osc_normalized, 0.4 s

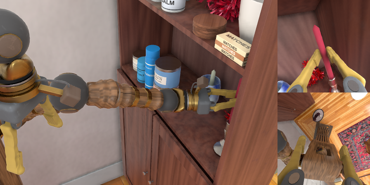R 359 60 1315, 0 0 -100, 0 -100 0, 100. L 698 506 1170, 93 37 3, 37 -93 0, 14. Camera 651 -195 1697, -28 74 -62, 94 35 0

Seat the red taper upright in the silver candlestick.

[0.000, 0.000, 0.000, 0.000, 0.000, 0.000, -1.00, 0.000, 0.000, 0.001, -0.004, 0.013, 0.000, 1.00]
